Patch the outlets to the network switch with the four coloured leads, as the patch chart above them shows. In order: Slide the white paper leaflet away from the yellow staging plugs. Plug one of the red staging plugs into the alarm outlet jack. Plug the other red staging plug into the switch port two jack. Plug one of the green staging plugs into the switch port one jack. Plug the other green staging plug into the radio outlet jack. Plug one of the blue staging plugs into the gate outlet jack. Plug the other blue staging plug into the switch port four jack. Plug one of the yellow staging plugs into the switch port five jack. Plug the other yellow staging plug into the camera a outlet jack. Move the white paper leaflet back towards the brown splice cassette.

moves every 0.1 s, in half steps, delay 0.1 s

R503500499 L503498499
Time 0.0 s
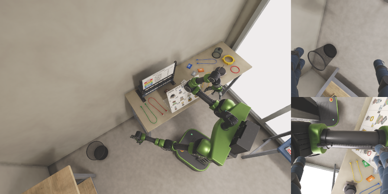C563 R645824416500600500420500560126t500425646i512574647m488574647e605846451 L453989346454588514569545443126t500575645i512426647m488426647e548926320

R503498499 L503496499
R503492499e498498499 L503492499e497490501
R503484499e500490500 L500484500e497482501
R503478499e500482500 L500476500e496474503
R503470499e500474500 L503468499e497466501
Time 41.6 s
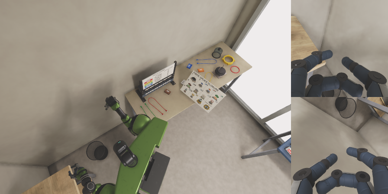C563 R392856405447584490473472408000t500487646i512521646m488478597e464858347 L343836261412539528518473594000t500513645i512479647m488521597e463862220

R516504499501502498500
R538510499504506495500
R564520500507512490500
R589528501510516485500
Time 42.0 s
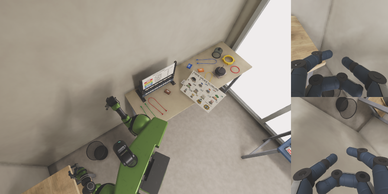C563 R394857405447585491471473408000t500487646i512521646m488478597e466859346 L343836262412539528518473594000t500513645i512479647m488521597e463862220

R607534503510520480500
R618538504510522478500
R620540505509522478500
R621542503506524474500
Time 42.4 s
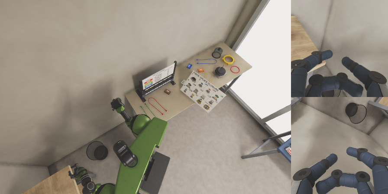C563 R412863406456590502459481411000t500487646i512521646m488478597e474862338 L343836261412539528518473594000t500513645i512479647m488521597e463862220

R620542505504524473500
R622542506503524470500
R622540506501524470500
R622540506500526469500
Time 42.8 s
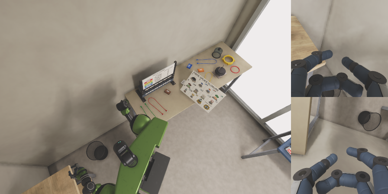C563 R434870407472595510444492417000t500487646i512521646m488478597e483864330 L343836262412539528518473594000t500513645i512479647m488521597e463862220

R622540506498526468500
R622542506496528467500
R619542506494528466500
R619542506492528467500
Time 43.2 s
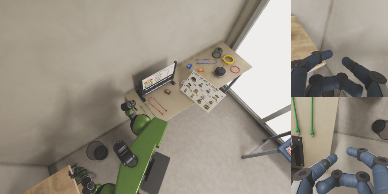C563 R453877409489599512433501426000t500487646i512521646m488478597e487864324 L343836262412539528518473594000t500513645i512479647m488521597e463862220

R616540507490528466500
R616540507487528467500
R612538507485528466500
R611538509483528467500
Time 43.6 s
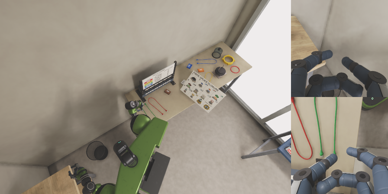C563 R477886410513599505421514440000t500487646i512521646m488478597e488864323 L343836261412539528518473594000t500513645i512479647m488521597e463862220

R607538508482526469500
R605538508479526470500
R603536508479524470500
R600536508476524471500
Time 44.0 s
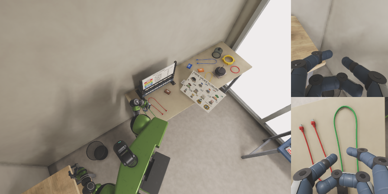C563 R497893411532594490416523451000t500487646i512521646m488478597e487864327 L343836262412539528518473594000t500513645i512479647m488521597e463862220

R598534509474524472500
R593534509470522474500
R590532508469520476500
R581536506470518479500
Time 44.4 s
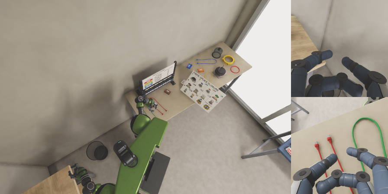C563 R515899413544584469414530460000t500487646i512521646m488478597e486863337 L343836262412539528518473594000t500513645i512479647m488521597e463862220

R571542505473514482500
R554550504479510488500
R532556502486506493500
R516554499
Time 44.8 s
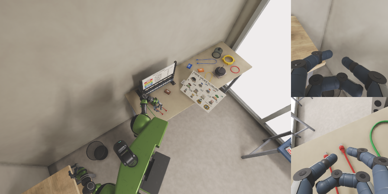C563 R528906414549572451413533463000t500487646i512521646m488478597e487860349 L343836262412539528518473594000t500513645i512479647m488521597e463862220

R505544498
R504530497500500500500
hold
hold
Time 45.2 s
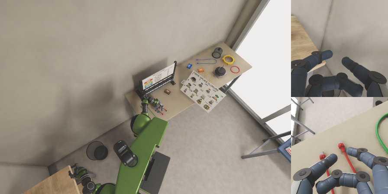C563 R530915414549569447413533463000t500487646i512521646m488478597e488859353 L343836262412539528518473594000t500513645i512479647m488521597e463862220

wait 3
R499498497
hold
R497500496
R499500497
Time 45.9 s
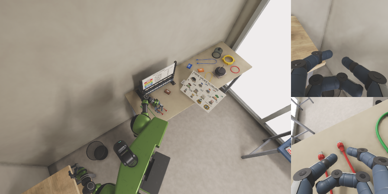C563 R530915414549569447413533463000t500487646i512521646m488478597e488859353 L343836262412539528518473594000t500513645i512479647m488521597e463862220

hold
hold
R504502495
R507506490
R513514482
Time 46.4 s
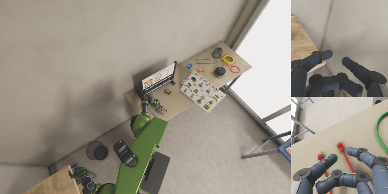C563 R530916414549569447413533463000t500487646i512521646m488478597e488859353 L343836262412539528518473594000t500513645i512479647m488521597e463862220

R518518477
R519520478
R516520481
R511520486
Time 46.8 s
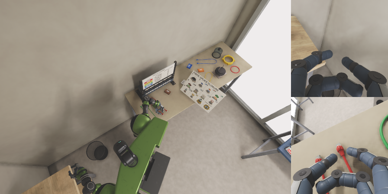C563 R533919411549569447413533463000t500487646i512521646m488478597e488860351 L343836262412539528518473594000t500513645i512479647m488521597e463862220

R507518490
R505512494
R504508495
Ri500502502
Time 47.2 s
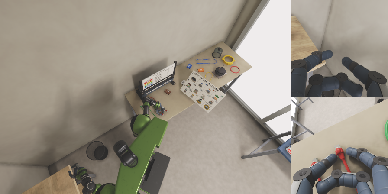C563 R534922409549569447413533463000t500487646i512520646m488478597e489860350 L343836262412539528518473594000t500513645i512479647m488521597e463862220

Ri500504503
Ri500507505
Ri500510505
Ri500513505
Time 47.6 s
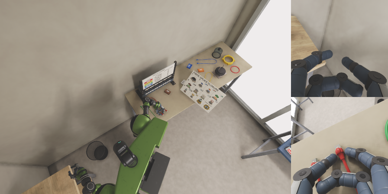C563 R534922409549569447413533463000t500487646i512518646m488478597e489860351 L343836261412539528518472594000t500513645i512479647m488521597e463862220

Ri500498503
Ri500475489
Ri500475488
R504504497
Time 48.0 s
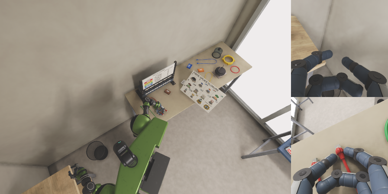C563 R534922409549569447413533463000t500487646i512513647m488478597e489860351 L343836261412539528518472594000t500513645i512479647m488521597e463862220

Rt500505498i500483490
Rt500510496i500483490
Rt500514495i500482489
Rt500518493i500481488
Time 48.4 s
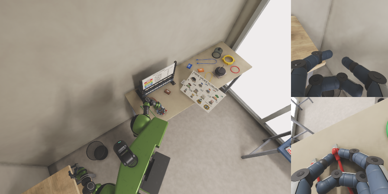C563 R534922409549569447413533463000t500483647i512506643m488478597e489860350 L343836262412539528518473594000t500513645i512479647m488521597e463862220

Rt500522491i500480488
Rt500526489i500480487
hold
hold
